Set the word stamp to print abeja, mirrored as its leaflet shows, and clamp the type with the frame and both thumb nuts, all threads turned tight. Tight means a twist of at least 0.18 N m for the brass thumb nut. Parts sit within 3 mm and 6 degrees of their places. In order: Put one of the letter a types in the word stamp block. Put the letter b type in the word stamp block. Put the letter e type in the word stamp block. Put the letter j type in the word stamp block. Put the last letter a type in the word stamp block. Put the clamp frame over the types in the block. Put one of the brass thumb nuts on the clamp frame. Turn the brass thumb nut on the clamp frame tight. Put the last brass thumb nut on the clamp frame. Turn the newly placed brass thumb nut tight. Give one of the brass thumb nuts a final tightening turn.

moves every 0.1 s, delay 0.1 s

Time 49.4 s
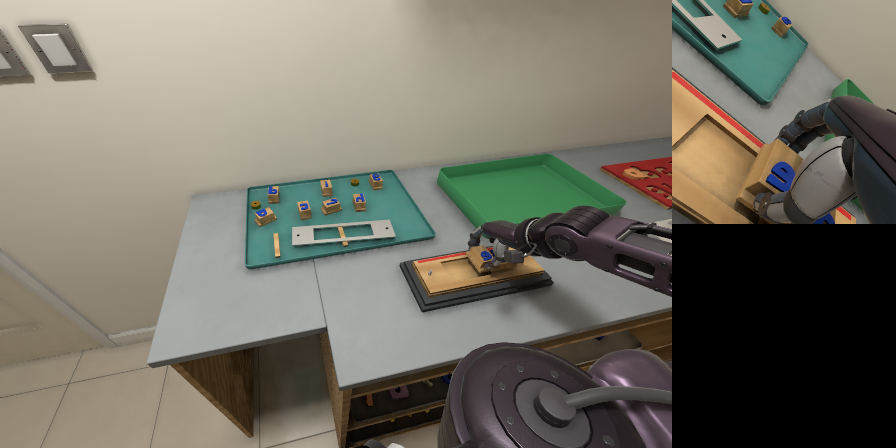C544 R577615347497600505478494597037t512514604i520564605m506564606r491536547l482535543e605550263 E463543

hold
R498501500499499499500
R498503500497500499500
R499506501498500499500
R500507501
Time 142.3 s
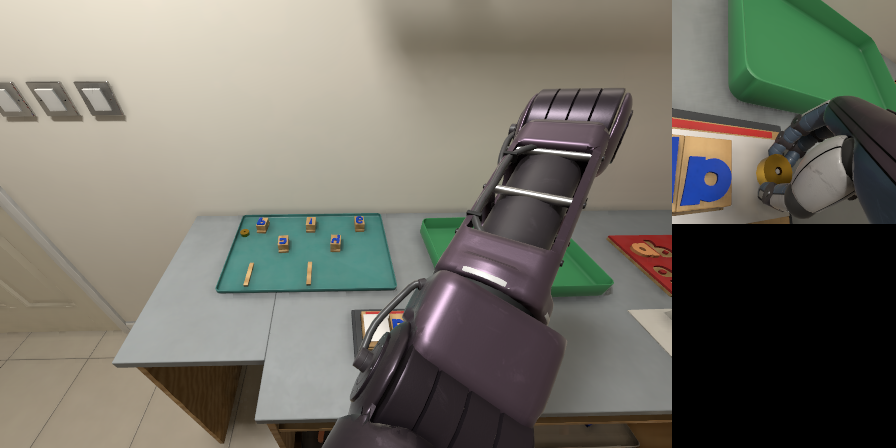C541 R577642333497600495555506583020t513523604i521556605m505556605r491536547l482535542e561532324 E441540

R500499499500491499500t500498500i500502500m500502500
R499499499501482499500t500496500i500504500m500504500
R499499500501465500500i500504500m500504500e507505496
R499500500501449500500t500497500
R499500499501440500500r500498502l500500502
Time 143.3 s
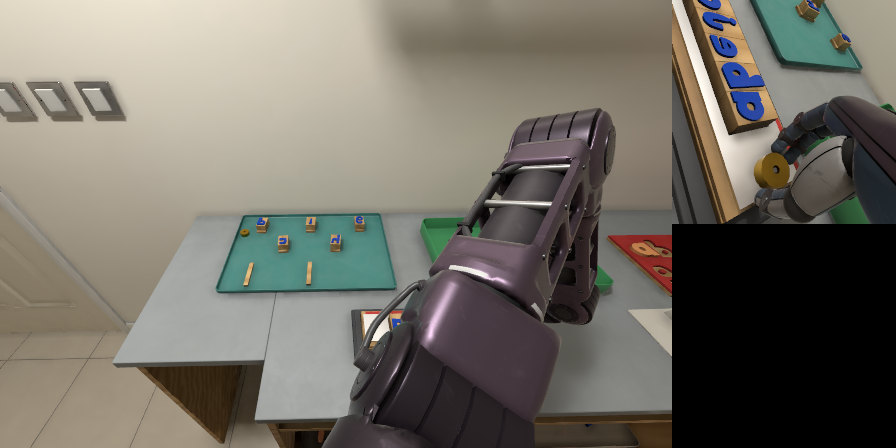C541 R577641333503600498432504573031t513517605i520561606m505561606r492534551l482533547e563539326 E441540

R499500499500439500500
R499500499500439500500r500500502l500500501
R499500499499439500500r500500502l500500501
R499499500499439500500l500500501
R499499500500439500500l500500501
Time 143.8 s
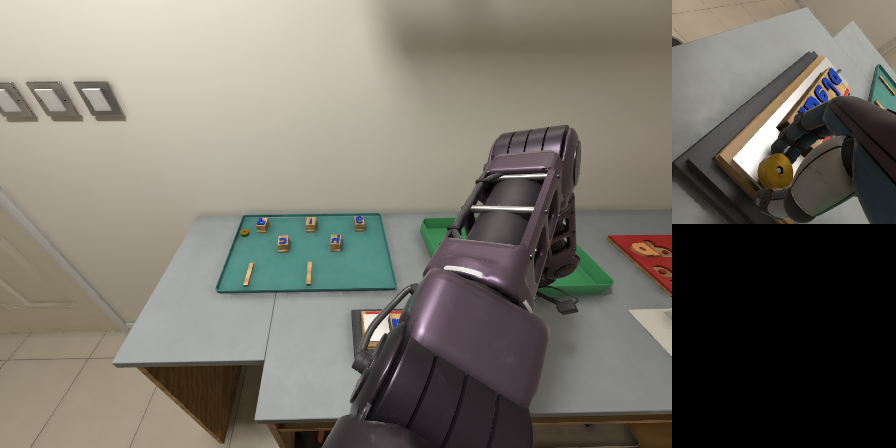C541 R577642333504600501404504474031t513517605i520561606m505561606r492534554l482533548e560544329 E441540

R499499500500439500500r500500501l500500501
R499499499500439499500
R498499499500439499500l501500501
R498499500500439500500
R498500500500439500500
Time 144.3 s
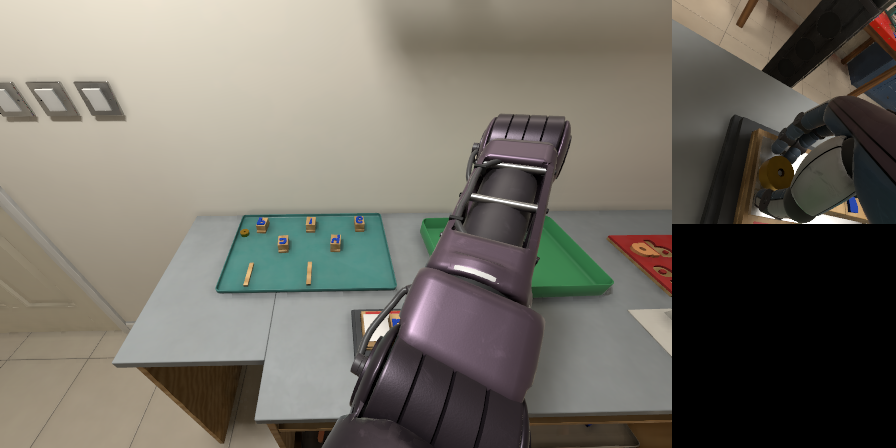C541 R578641333501600504478504403031t513517605i520561606m505561606r492534555l482533549e555540331 E441540

R498499500500438500500
R498499499500440500500
R498499499500448499500
R498499499501456499500e475495509
R498499499500461500500
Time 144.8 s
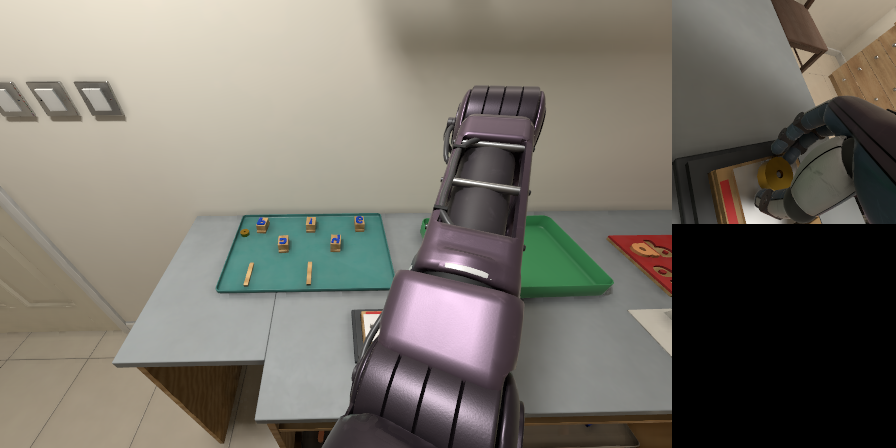C541 R578641333497600503572504431031t513517605i520561606m505561606r492534556l482533550e545533334 E441540

R498500498500474501500
R498500498
R499500499500498500500
hold
hold
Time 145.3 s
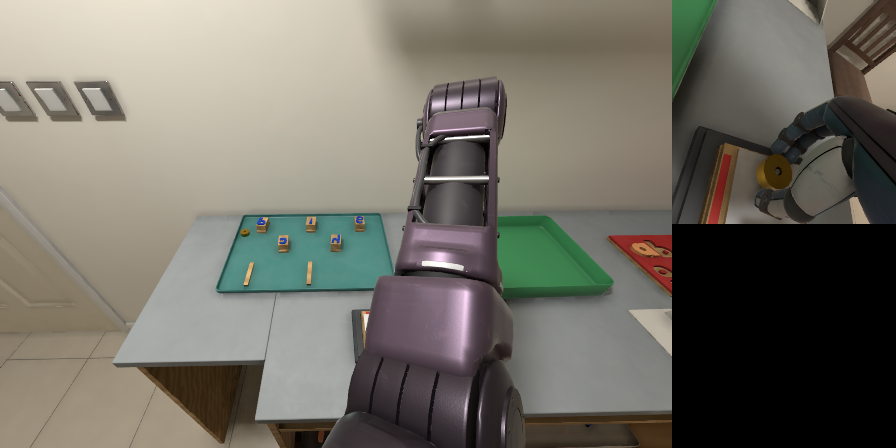C541 R577641333496600502593504463031t513517605i520561606m505561606r492534556l482533550e538533337 E441540

Rt500505500i500494500m500494500
R499500499500501500500
R499500499500502500500t500505500i500494500m500494500
R499500499500504500500t500501499i500498499m500498499
R500500500500511499500t500507498i499496499m500496498r500500499
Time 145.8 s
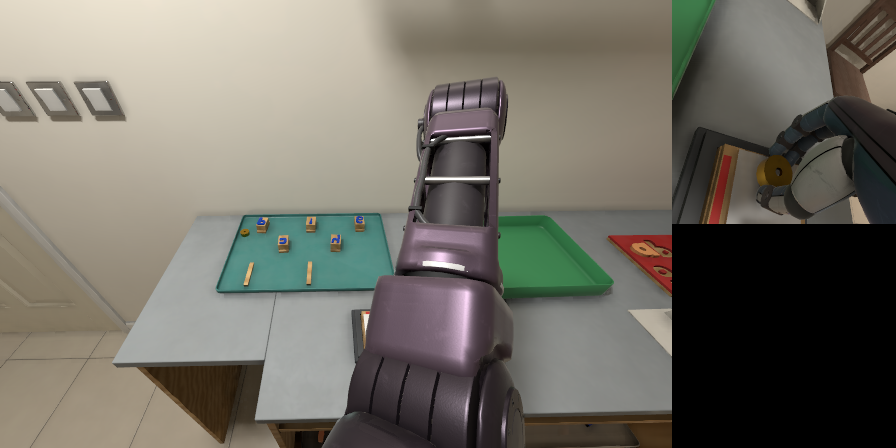C541 R577642333496600501592504462024t513521605i520557606m505557606r492534556l482533550e538533337 E441540

R500500500500521499500t501514496i499493498m500493497r500500497l500500498
R500499499501537499500t502519494i499491497m500490496
R500499498500551500500t503518495i499492498
R499500498500560501500r500500498l501500498
R499499499500561501500r500500498
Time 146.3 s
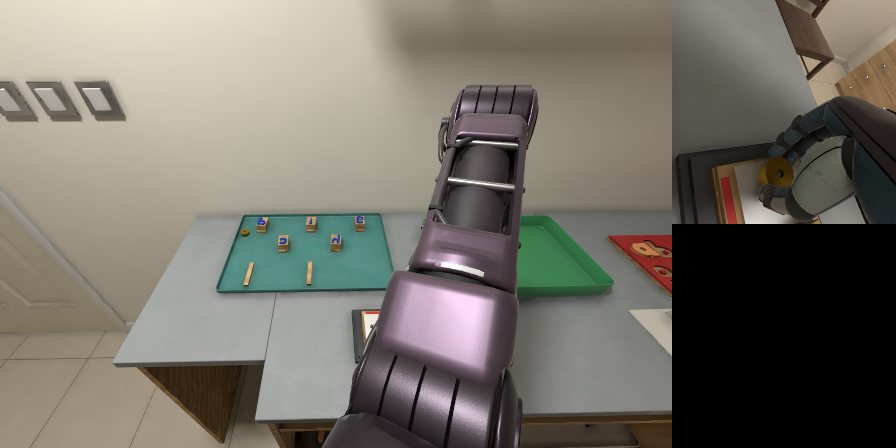C541 R578642333499600503563503422021t512522604i520554605m505556605r492534553l482533548e547534334 E441540

R499499499500561501500r500500498l500500498
R499499499500561500500r500500498l500500498
R499499500500560500500
R499499500500561500500r500500498l500500498
R499499500500561500500
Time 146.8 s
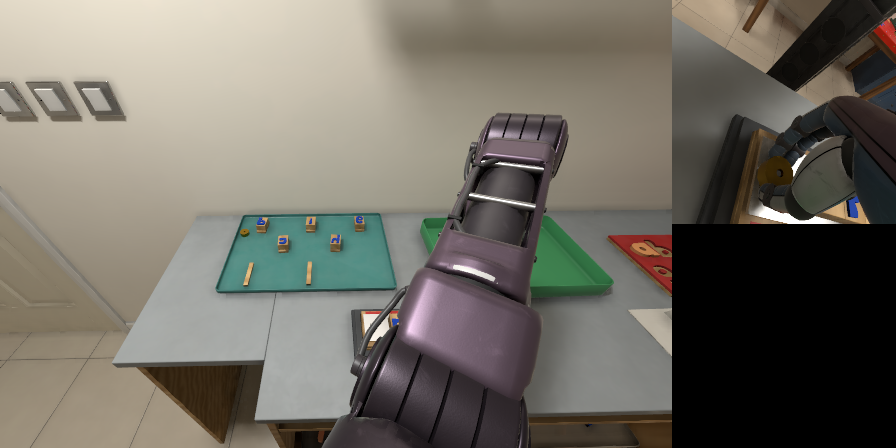C541 R577642333501600503462504408021t512522604i520555605m505556605r492534550l482533545e556541331 E441540

R499499500500561499500
R499499500500561499500t503517495r500501499l500501499
R500499500500561500500
R500499500500561500500
R500499500500561499500
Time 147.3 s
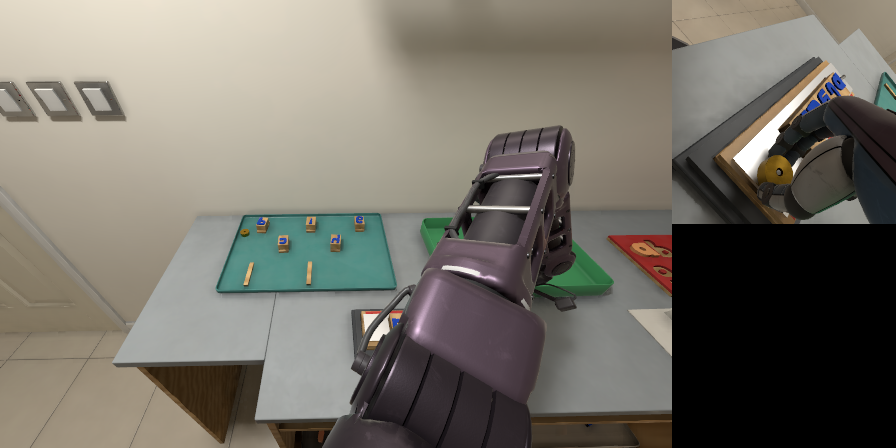C541 R577642333503600500401503490021t514523604i520555606m505556605r492534548l482534543e559545329 E441540

R500499500500561499500i499491497r499501499l500501500
R500499499500561499500e507486491
R500499499500561500500
R500499499500561500500
R500499499500561499500
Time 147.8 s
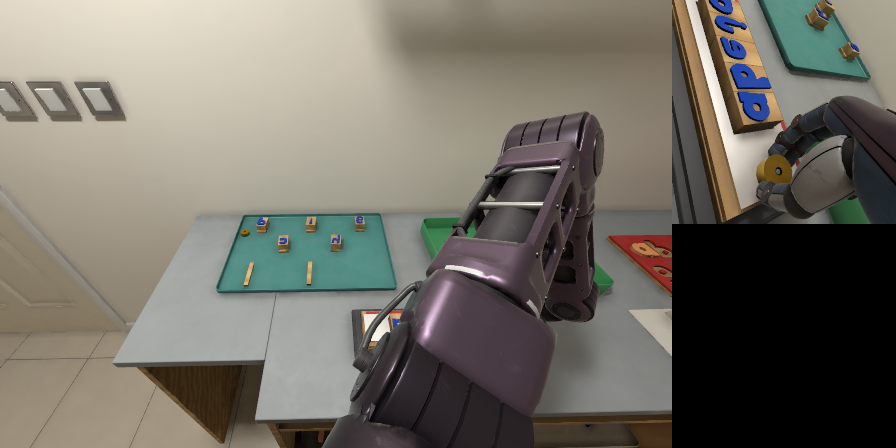C541 R577642333502600497443504582020t514523604i521555605m505556605r491535547l482535543e562539326 E441540

R500499499500561499500
R500499499500561500500t499516495r500501499
R500499499500557500500
R500499498499537500500
R500499498499516500500
